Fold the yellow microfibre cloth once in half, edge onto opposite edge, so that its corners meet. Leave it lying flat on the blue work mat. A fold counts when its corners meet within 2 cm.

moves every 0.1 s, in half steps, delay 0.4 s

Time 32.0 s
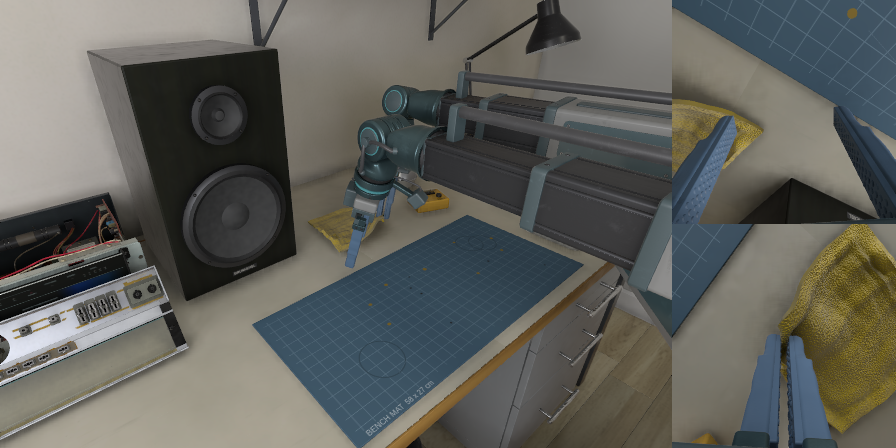C529 R527607450484597480406491532005e556546444 L510608417483597517474512404080e536546387

R514494493 L496496524495504496500
R509496495 L500496511
hold
hold
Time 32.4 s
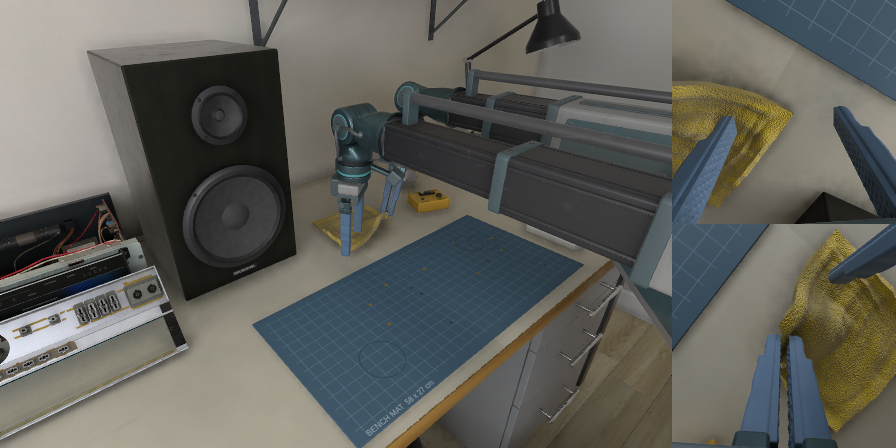C529 R529605450477593472406486533005e561546448 L509609427497600503471502404080e525546407

hold
L503496497500496500489
L507496494500490500463
L511496489500482500500
L512496486500476500460
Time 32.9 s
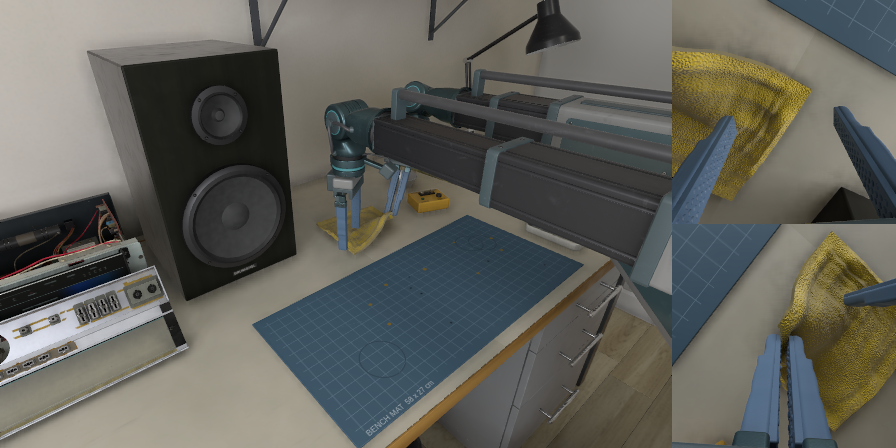C529 R531605449476593471407486533005e563546447 L508609432500600500469500405080e523546412

L510496487500478500470
L506496490500486500500
L504496495
L503496499500498500500
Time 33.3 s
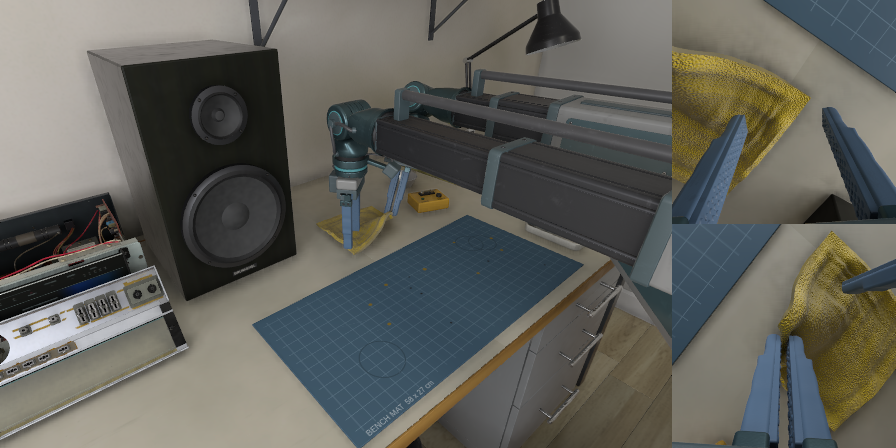C529 R531605449476593471407486533005e563546447 L509609431500600499477500403061e524546411

hold
hold
hold
L501498498
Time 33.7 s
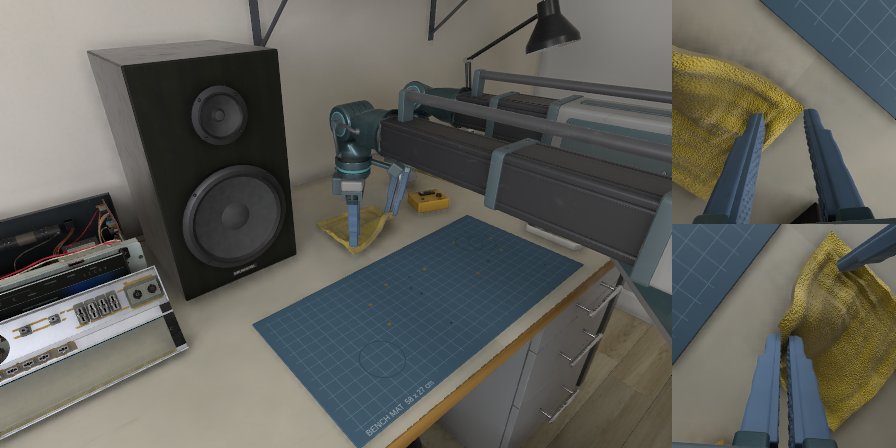C529 R531605449476593471407486533005e563546447 L510609429500600499488499401031e526546409

R503498497
R503500497 L502500496
R501502498 L502502496
R501502498 L501502498
R501502498 L501502498
R501502498 L501502498
R501504498 L501504498
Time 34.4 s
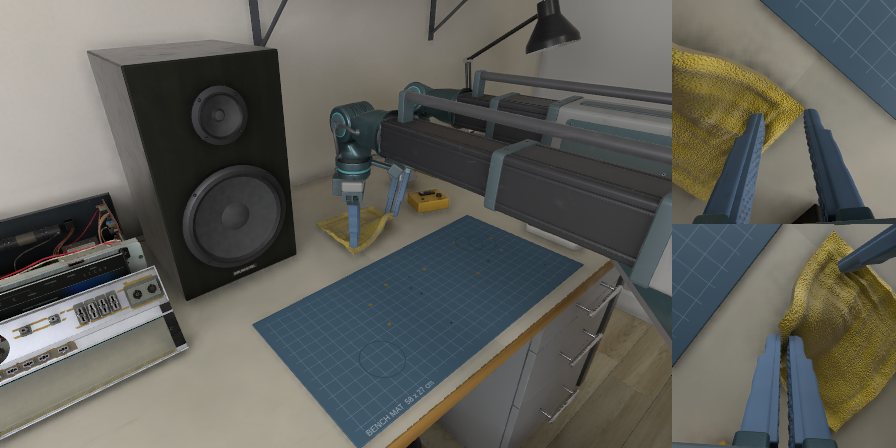C529 R531605449476593471407486533005e563547447 L510610429500600499488499401031e526547409

R501506498 L501506498
R501506498 L501506498
R501506498 L503506499
R503506499 L503506499
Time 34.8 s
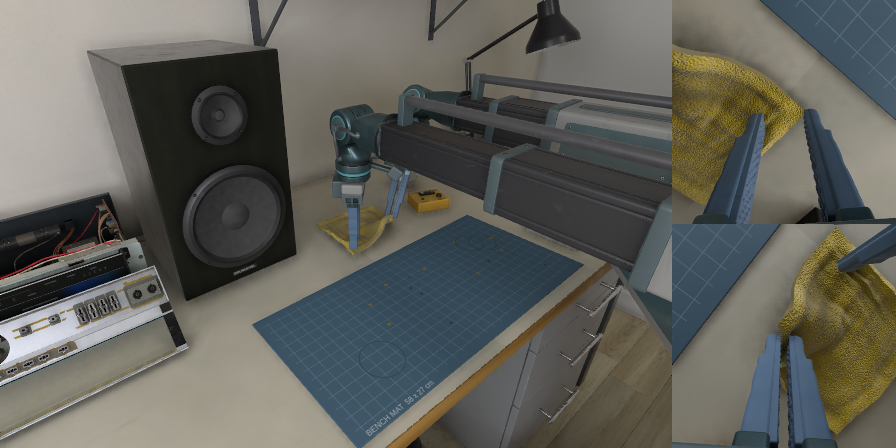C529 R531607449476593471407486533005e563548447 L510611429500600499488499401031e526548409

R503506499 L501506498
R501506498 L501506498
R501506498 L501506498
R501506498 L501506498
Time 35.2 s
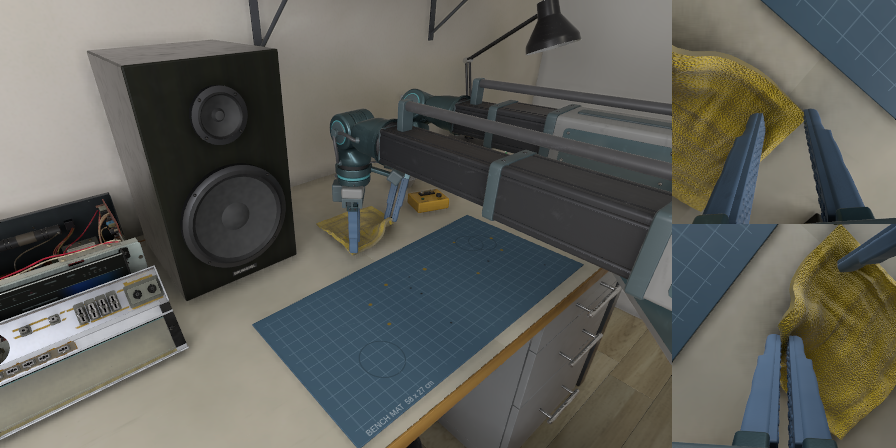C529 R531609449476593471407486533005e563550447 L510613429500600499488499401031e525550409

R501506498 L501506498
R501496498e500498500 L501496498e500498500
hold
hold
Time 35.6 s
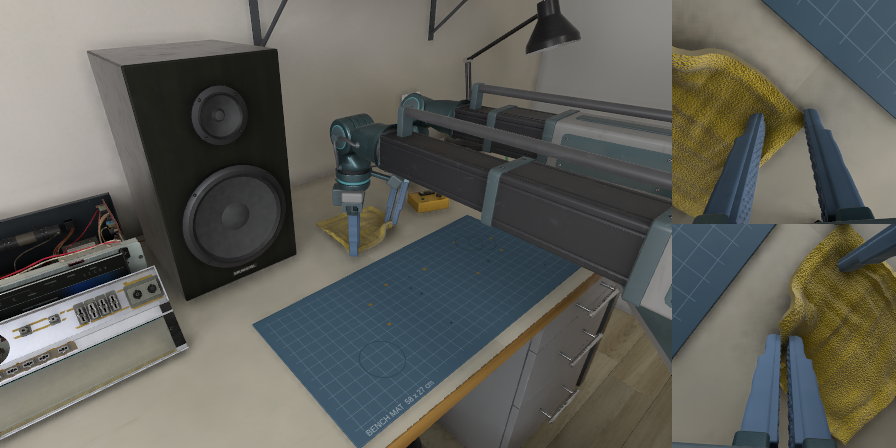C529 R531611449476593471407486533005e563552447 L510615429500600499488499401031e525552409

hold
hold
L502496501500500500497
hold
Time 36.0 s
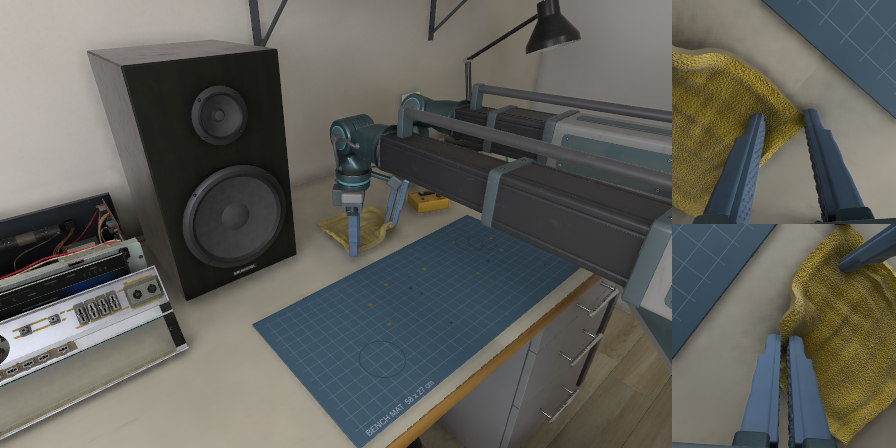C529 R531611449476593471407486533005e563553447 L510615429500600500488500401031e525553409

L501496503
L502496505
hold
L501496503498500499497
L502496505
L502496505500500500497
hold
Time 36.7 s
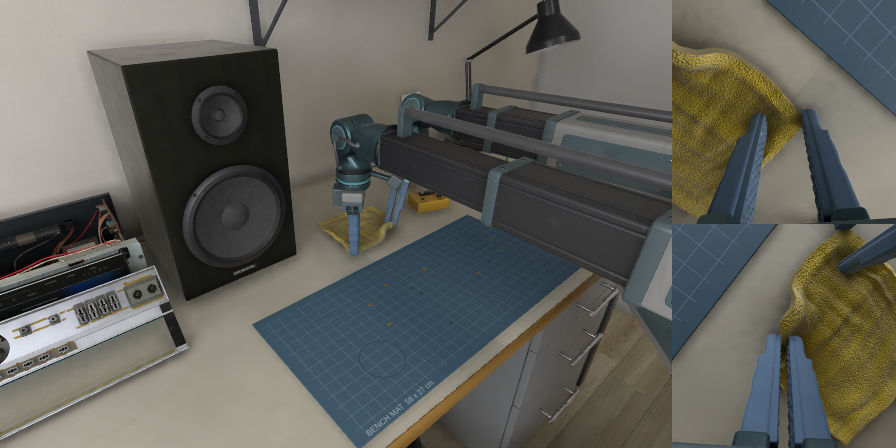C529 R531611449476593471407486533005e563553447 L510615430500600500488500401028e525553409

L501496503500500500497
hold
L501496503500500500497
L502496505
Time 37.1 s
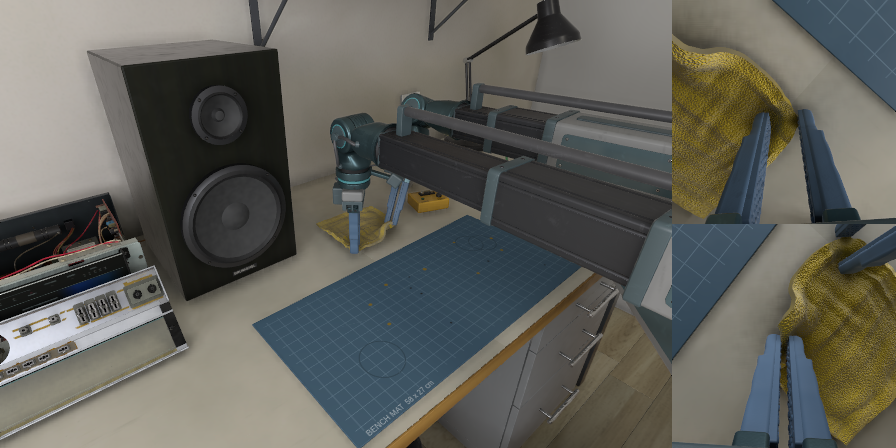C529 R531611449476593471407486533005e563553447 L510615431501600499488499401022e525553411

L503496503500500500497
L501496503
L501496503500500500497
hold
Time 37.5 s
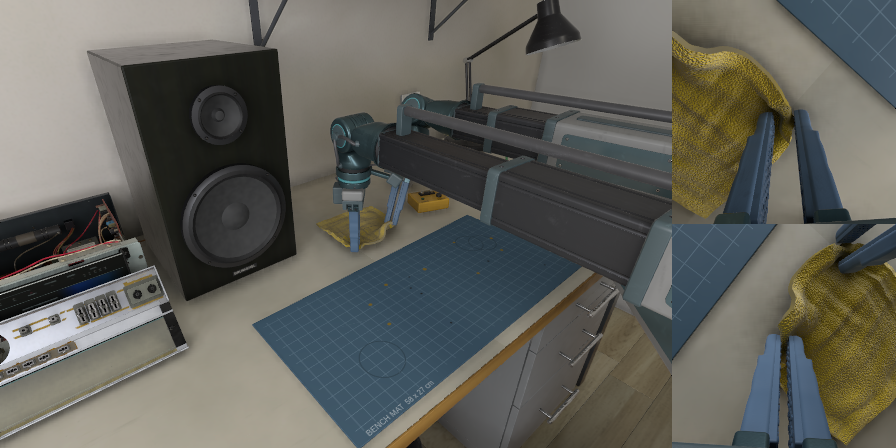C529 R531611449476593471407486533005e563553447 L511615431501600499488499401016e525553411

L502496501500500500497
hold
hold
L501496498506500502500
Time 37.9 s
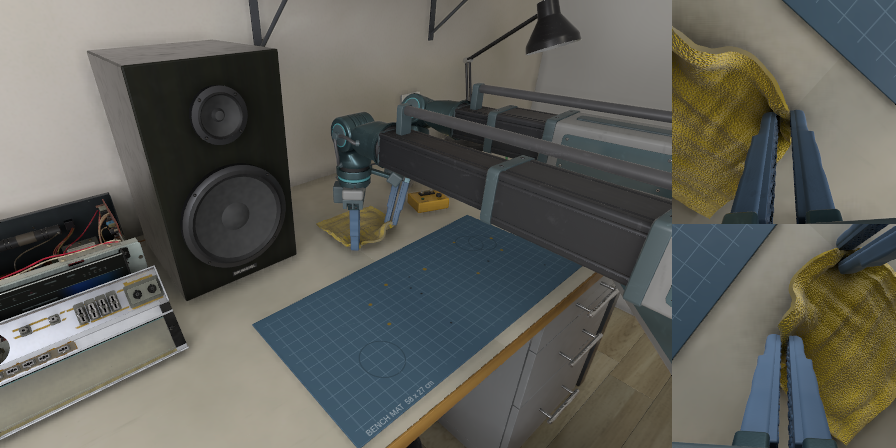C529 R531611449476593471407486533005e563553447 L511615432500600499488499401010e525553412

L501496498510500506500
L501494498518500509500
R503496497 L504490495525500513497
R509496489 L510486487531500515500
R516496476 L516480476530500517500
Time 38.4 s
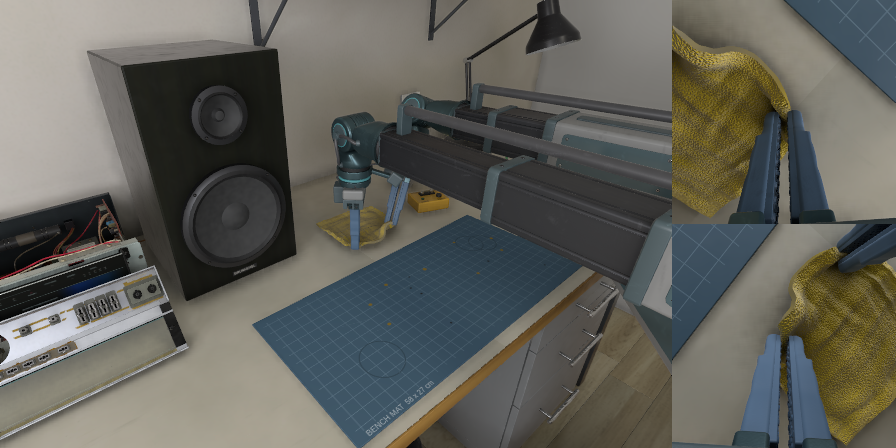C529 R531611449476593471407486533005e563553447 L511615432500600501488501401005e526553411

R528496459500500500500 L527478461526500515508
R536496444499500497500 L535478445523500512508
R544496430 L544486430516500504500
R550496421497500497500 L548494420508502497500
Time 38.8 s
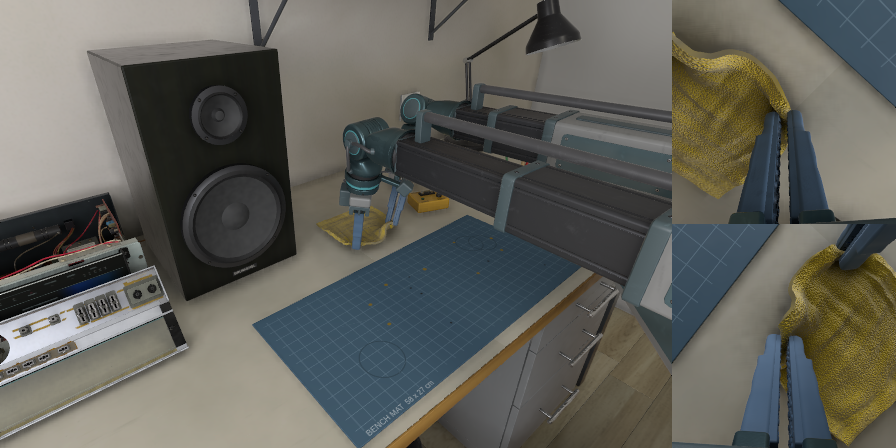C529 R532611448476593471407486533005e564553446 L511615432492599515488514402005e533553400

R551496419 L548498420505504487500
R548496420497498497500 L548498420505506476500
R545496423493496491500 L546498424503506471500
R542496429490496483500 L542498429500506468500
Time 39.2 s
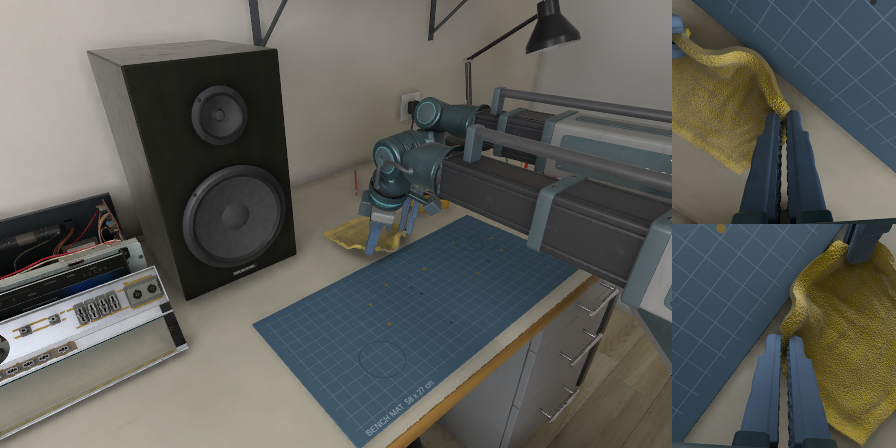C529 R539611436477593471406487533005e571552435 L519611420484593533486531406003e545552379

R539498436491496475500 L539498436496506468500
R537498442493494469500 L537496442491506470500
R534496449497494466500 L533498446488506476500
R532496453501494466500 L531498452489506480500
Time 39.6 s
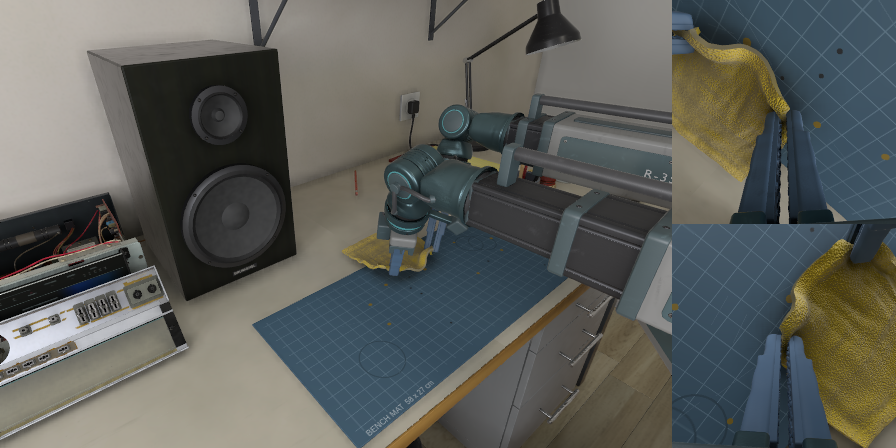C529 R550611419481593468406492532005e580553421 L529611403499593537487537408004e547553361

R528496458507492466500 L528498458489504485500
R525496465513492469500 L525498465490502492500
R519496475518494473500 L519498475493502495500
R514496482520496478500 L514496482
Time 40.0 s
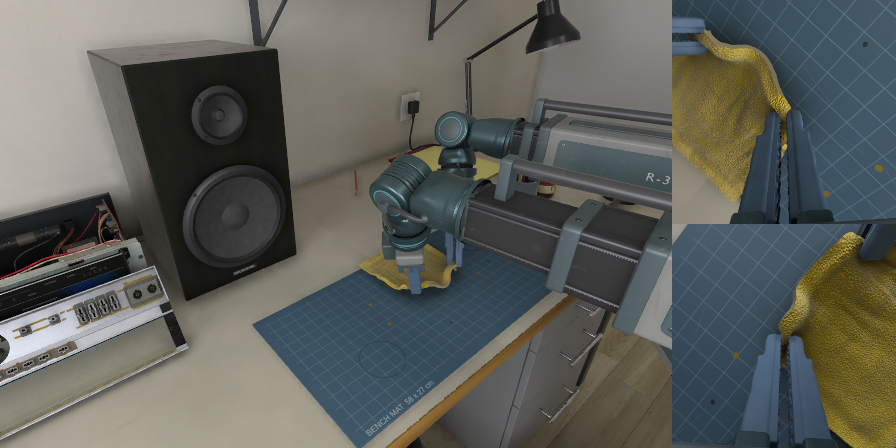C529 R557611407499593463405511529005e576552413 L536611391519593533491535407004e543552353

R510496487515496485500 L510498487498500499500
R506496492510496491500 L507498488498500499500
R502498494 L505498493
hold
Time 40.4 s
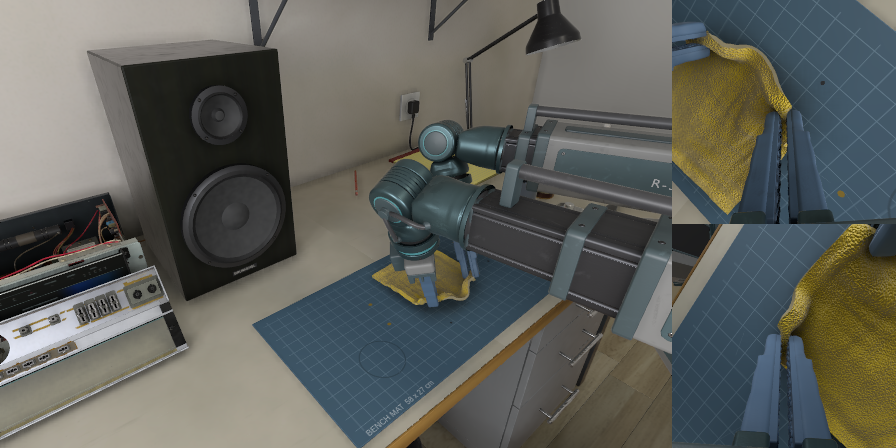C529 R563611398526592472410534526005e569553403 L542611382529592525492528404004e543553350

hold
hold
hold
R503496499495502502500 L500496500501500498500
